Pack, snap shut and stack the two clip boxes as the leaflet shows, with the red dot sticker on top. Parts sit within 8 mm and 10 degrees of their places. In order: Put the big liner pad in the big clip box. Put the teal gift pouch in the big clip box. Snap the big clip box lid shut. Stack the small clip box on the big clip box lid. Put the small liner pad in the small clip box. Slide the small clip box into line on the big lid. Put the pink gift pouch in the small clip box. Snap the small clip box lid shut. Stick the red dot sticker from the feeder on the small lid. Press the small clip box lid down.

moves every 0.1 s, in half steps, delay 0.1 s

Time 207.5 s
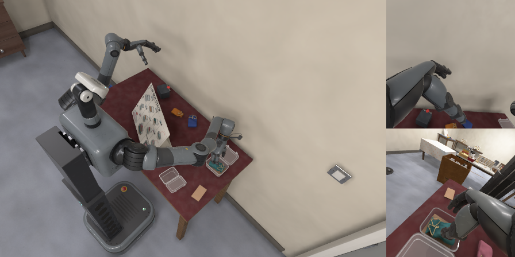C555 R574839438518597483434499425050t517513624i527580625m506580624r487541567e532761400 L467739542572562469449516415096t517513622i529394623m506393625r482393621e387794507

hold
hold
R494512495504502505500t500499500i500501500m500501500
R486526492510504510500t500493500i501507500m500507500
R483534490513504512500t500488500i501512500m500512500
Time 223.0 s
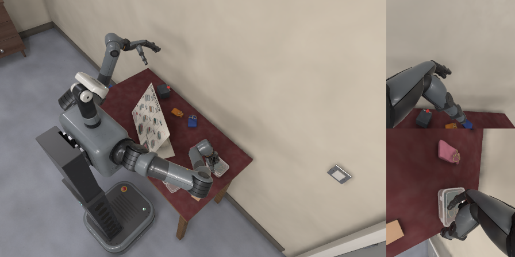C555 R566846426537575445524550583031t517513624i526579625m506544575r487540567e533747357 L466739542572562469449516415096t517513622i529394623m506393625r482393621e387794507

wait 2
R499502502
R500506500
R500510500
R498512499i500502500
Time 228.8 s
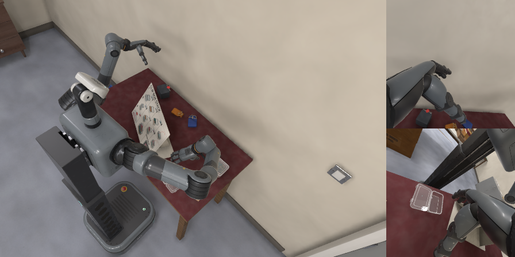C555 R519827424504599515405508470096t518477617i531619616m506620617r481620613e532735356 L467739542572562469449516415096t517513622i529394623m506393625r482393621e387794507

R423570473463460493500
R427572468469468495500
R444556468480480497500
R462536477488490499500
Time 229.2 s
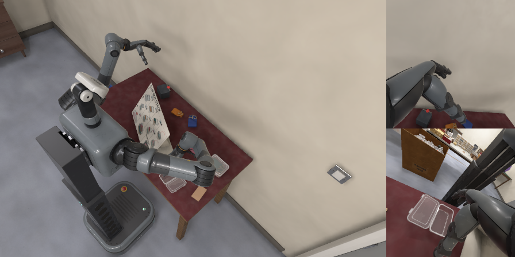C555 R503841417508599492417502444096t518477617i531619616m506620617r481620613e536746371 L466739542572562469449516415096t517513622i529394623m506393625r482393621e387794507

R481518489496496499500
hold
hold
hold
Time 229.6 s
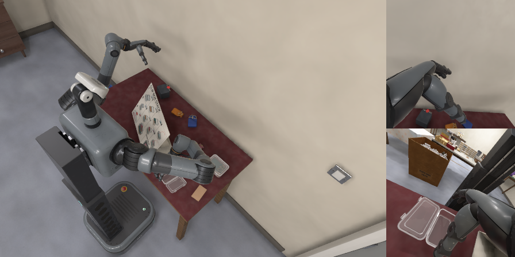C555 R500845415508599489419500441096t518477617i531619616m506620617r481620613e536748372 L467739542572562469449516415096t517513622i529394623m506393625r482393621e387794507

hold
R506520499500498500500
R510540497500496500500
R507550498
R503548500
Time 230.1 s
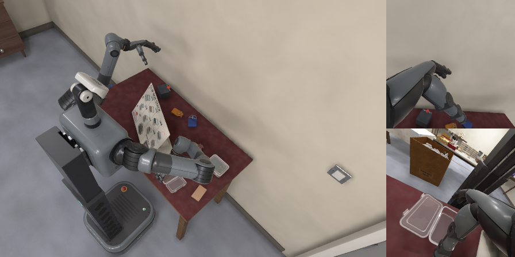C555 R501852414508599489420500440096t518477617i531619616m506620617r481620613e536752375 L466739542572562469449516415096t517513622i529394623m506393625r482393621e387794507

R503542500
R501534498
R498520499
hold
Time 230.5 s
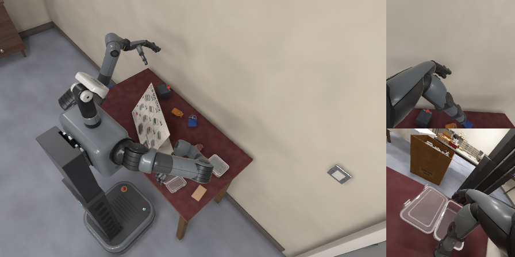C555 R501859414509599489420500440096t518477617i531619616m506620617r481620613e536756377 L467739542572562469449516415096t517513622i529394623m506393625r482393621e387794507

hold
hold
Rt499504502i499494504m500494504r501495504
Rt499510505i499488507m500488507r501489507
Ri499487507m500487507r501488507
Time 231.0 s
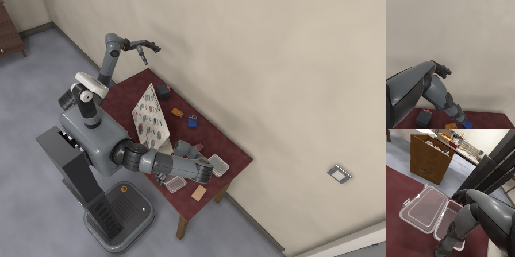C555 R501859414509599489420500440096t517481619i530613619m506614621r481615617e536756377 L466739542572562469449516415096t517513622i529394623m506393625r482393621e387794507

Rt500505502i499488505m500488504r501487504
Ri500501500m500488502r501488502
Rt500513504i500497501m500501500r500498501
Rt500525507i500493502m500501500
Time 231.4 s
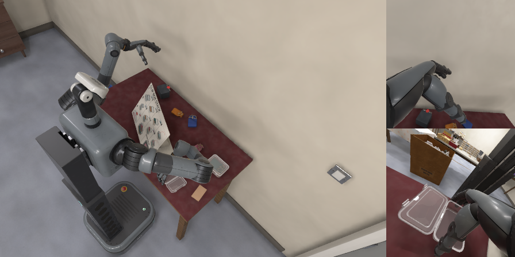C555 R501859414509599489420500440096t517482620i529608622m506605624r482605620e536756377 L466739542572562469449516415096t517513622i529394623m506393625r482393621e387794507

Rt500532507i499487503m500498500r500498501
Rt500528506i499486504m500493501r500498501
Rt500527505i499486504r500497501
Ri499486504
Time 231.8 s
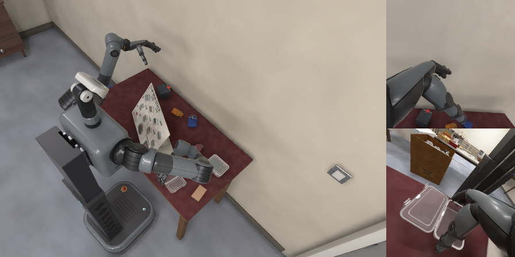C555 R501859415509599489420501440096t517486621i529609622m506608624r482609620e536756376 L466739542572562469449516415096t517513622i529394623m506393625r482393621e387794507

Rt500526505i499486504r500496501
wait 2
R503476500499498502500
R510452503497494500500
R537444510494478501500
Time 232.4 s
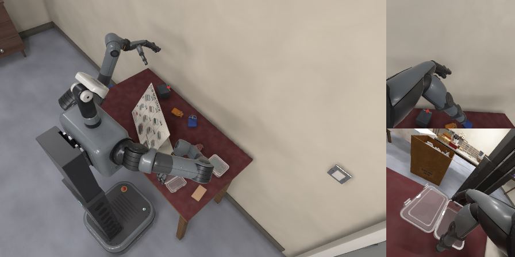C555 R502854415509599489421500439096t516486621i529609622m506608624r482609620e536753375 L467739542572562469449516415096t517513622i529394623m506393625r482393621e387794507

R567446514493460502500e507464525
R590452519492448501500
R602458523491440498500
R607462524494436498500
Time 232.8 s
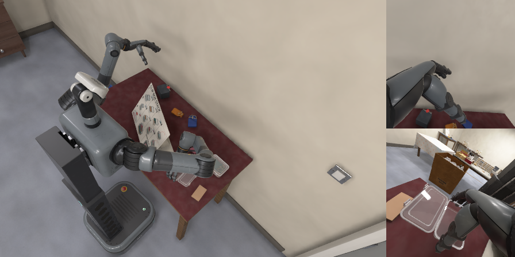C555 R520844418512598487448495414096t516486621i529609622m506608624r482609620e537746381 L467739542572562469449516415096t517513622i529394623m506393625r482393621e387794507

R605464525498436496500t501525505i499485504
R604468527499436494500
R603472531501434496500
R601480535501434498500
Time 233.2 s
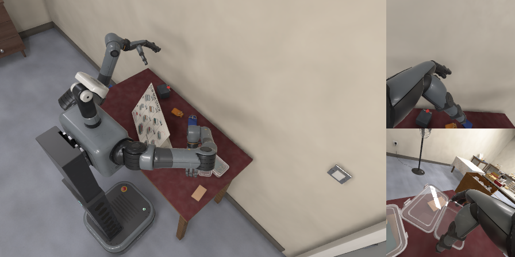C555 R543837425518598495494496400096t516486621i529609622m506608624r482609620e538740385 L466739542572562469449516415096t517513622i529394623m506393625r482393621e387794507

R600486536500434500500
R594496537502436501500
R590502536503436502500
R582510533502438504500
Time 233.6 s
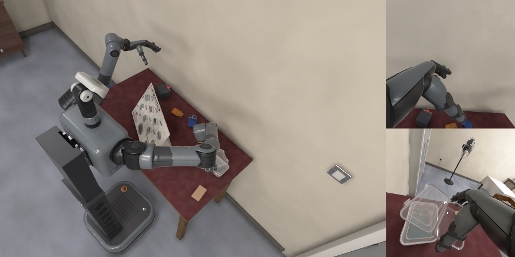C555 R563836433516599504541497409096t516486621i529609622m506608624r482609620e537737385 L467739542572562469449516415096t517513622i529394623m506393625r482393621e387794507

R575516530502442504500
R555516520500454503500
R536510512500470503500e500496500
R518506506500484500500
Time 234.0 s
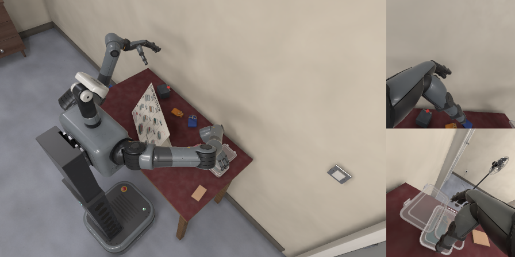C555 R576839438510599509569500428096t516486621i529609622m506608624r482609620e537736384 L467739542572562469449516415096t517513622i529394623m506393625r482393621e387794507

hold
hold
hold
R502514501
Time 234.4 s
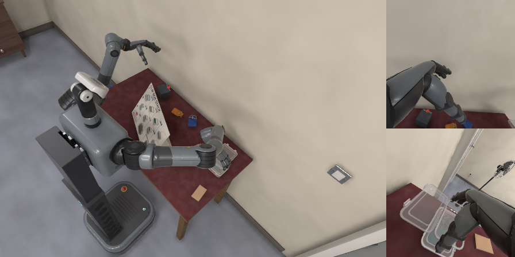C555 R576839438510599509571499430096t516486621i529609622m506608624r482609620e537736385 L466739542572562469449516415096t517513622i529394623m506393625r482393621e387794507

R502528504500498500500
R501534506t502524505i499484504r500496501
R499530504
R499516502
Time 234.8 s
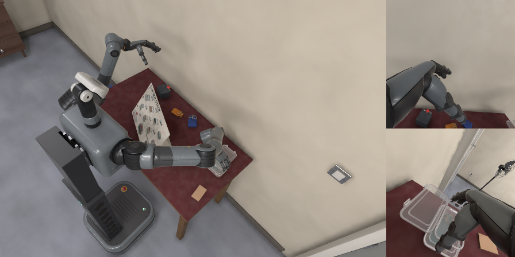C555 R576845439510599509572499430096t517486621i529608622m506608624r482608620e537740388 L467739542572562469449516415096t517513622i529394623m506393625r482393621e387794507

hold
hold
hold
R500502500
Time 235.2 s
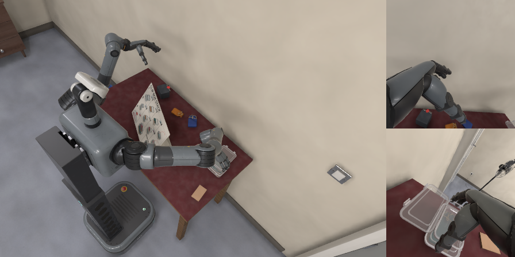C555 R576846439510599509572499430096t517486621i529608622m506608624r482608620e537740388 L466739542572562469449516415096t517513622i529394623m506393625r482393621e387794507

R502506501
R500506500500498500500
R500504500t501524505r500498501
R500500500500500500500
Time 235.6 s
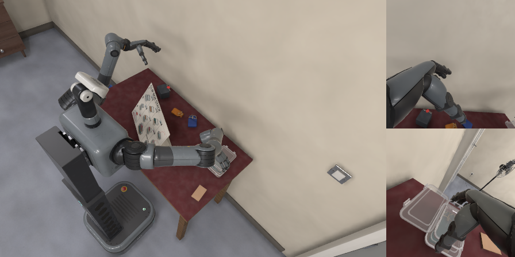C555 R576847439510599509572499431096t517486621i529608622m506608624r482608620e537741388 L466739542572562469449516415096t517513622i529394623m506393625r482393621e387794507

hold
R500500500t500524505r500496501
hold
hold
hold
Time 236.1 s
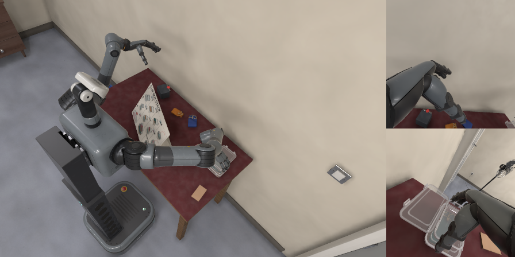C555 R576847439510599509572500431096t517486621i529608622m506608624r482608620e537741388 L466739542572562469449516415096t517513622i529394623m506393625r482393621e387794507

Rt500513504i500492503m500497501r500499500
Rt500501500i500499500m500499500r500499500
Rt500500499i500501500m500501500r500501500
Rt500500499i500501499m500502499r500502499
Rt500501500i500502498m500503498r500503499
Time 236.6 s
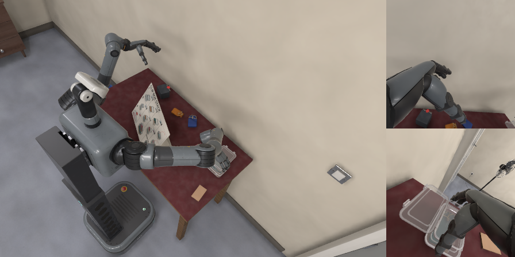C555 R576847439510599509572500431096t517481619i530610621m506609624r482609620e537741388 L466739542572562469449516415096t517513622i529394623m506393625r482393621e387794507

Rt500499500i500502498m500503498r500503498
Rt500493496i501509494m500508495r499508495
R501500498t500489495i501509495m500508496
Rt500494497i501505498m500506497
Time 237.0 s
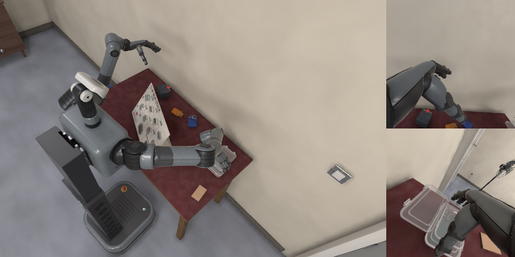C555 R576847439510599509572499431096t517476617i530618616m506617619r481617615e537741388 L467739542572562469449516415096t517513622i529394623m506393625r482393621e387794507

Ri500500501m500502498
Ri500499501r500501499
Ri500499500
hold
hold
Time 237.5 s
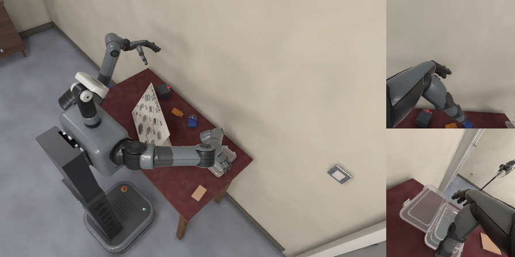C555 R576847439510599509572499431096t517474616i530618616m506619617r481619614e537741388 L467739542572562469449516415096t517513622i529394623m506393625r482393621e387794507

R500492500
R498474499
R498456499502500501500
R498448499
R500448500
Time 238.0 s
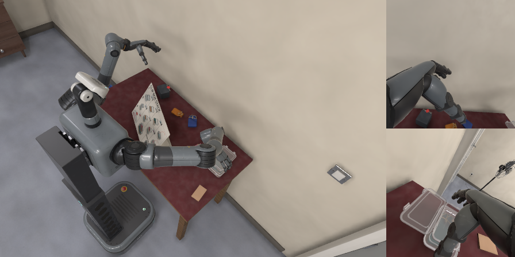C555 R576840439510599510572500430096t517474616i530618616m506619617r481619614e537736384 L467739542572562469449516415096t517513622i529394623m506393625r482393621e387794507

R500460500
R500476500
R498492499500500500500
R500498500
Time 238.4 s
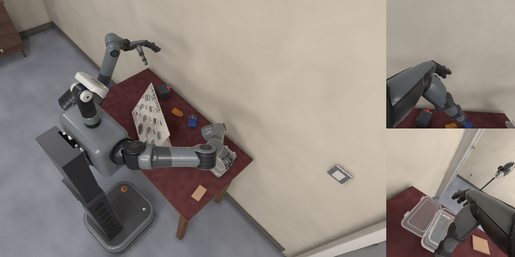C555 R576833439510599510572500431096t517474616i530618616m506619617r481619614e537733382 L466739542572562469449516415096t517513622i529394623m506393625r482393621e387794507

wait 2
Rt500501500
Rt500503501i500497502m500499501r501493502
Rt500507504i499492506m500495504r503463504
Rt500509505i499490506m500491506r506431482
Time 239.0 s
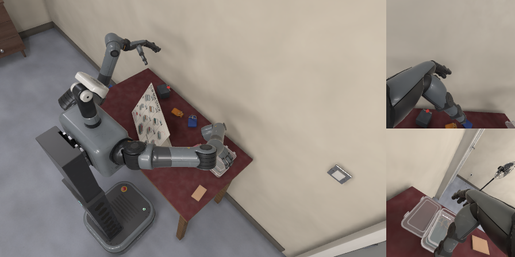C555 R576833439510599510572500431096t517477617i530615619m506617619r482605617e537733382 L466739542572562469449516415096t517513622i529394623m506393625r482393621e387794507

Rt500510505i499490505m500490506r505435457
Ri499495503r502465454
Rt500503501r500491472
hold
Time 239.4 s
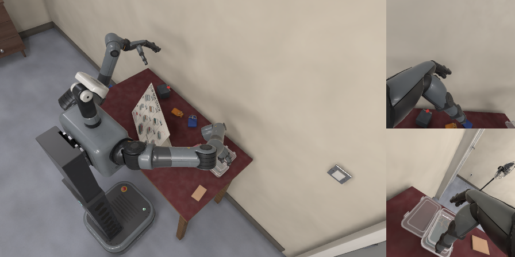C555 R576833439510599510572500431096t517487622i529606623m506608624r487541571e537733382 L466739542572562469449516415096t517513622i529394623m506393625r482393621e387794507

Rr500499496
R490496490502506501500t500508502i500496501m500495500
R472490467503522502500t500514502i499490501m500489500
R455490442505538504500t500513501i499490500m500488500
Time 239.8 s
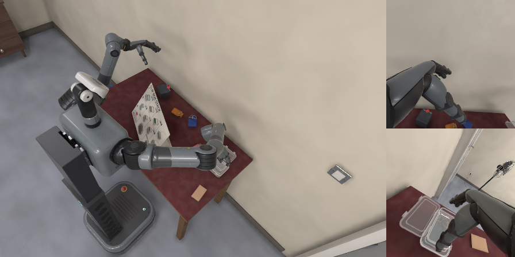C555 R574832436509599511567502425090t517493623i528599626m506602624r487540567e537732379 L467739543572562469449516415096t517513622i529394623m506393625r482393621e387794507

R444498424507552508500t500503501i500498500m500500501
R440508413506562509500t500505502i500501500m500499500r500500498
R444520411504566511500t500496500i500497500m500496500r500501500
R448530415502566511500t500501498i500498499m500496499
